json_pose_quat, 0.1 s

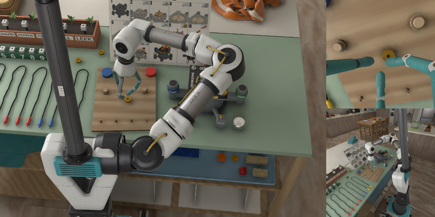R 472 -80 60, -3 13 -99, -71 -70 -7, 20, tips 0 -19 197, 13 8 196, -13 8 196. Base. Camera -538 -305 1411, 57 4 -82, 4 -100 -2
{"arm": {"position": [0.472, -0.080, 0.060], "rotation": [0.055, -0.922, 0.382, 0.037], "gripper": 0.020, "thumb": [0.000, -0.019, 0.197], "index": [0.013, 0.008, 0.196], "middle": [-0.013, 0.008, 0.196]}, "base": [0.000, 0.000, 0.000]}

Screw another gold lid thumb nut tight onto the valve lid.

{"arm": {"position": [0.476, -0.092, 0.049], "rotation": [0.005, -0.924, 0.383, -0.001], "gripper": 0.021, "thumb": [0.000, -0.021, 0.198], "index": [0.017, 0.010, 0.198], "middle": [-0.016, 0.009, 0.198]}}
